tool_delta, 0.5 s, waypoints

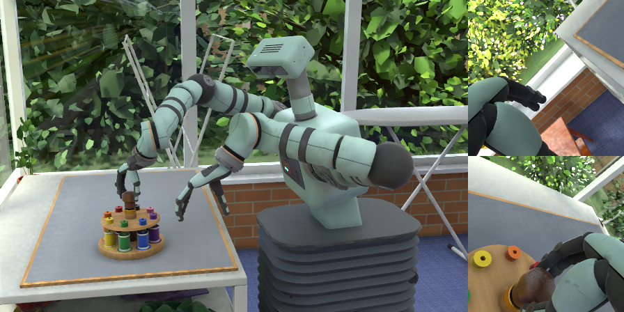R -277 479 1412, 0 100 0, -75 0 66, 33, tips 11 16 104, 20 61 105, 5 61 105. L -65 422 1128, 0 100 0, 97 0 23, 81, tips 13 10 103, 18 -89 104, 3 -90 105. Base. Camera 634, 0 25 97, 100 0 0

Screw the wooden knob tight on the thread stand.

R501500500499500485507t500496500i500504500m500504500 L500500500 B500500500
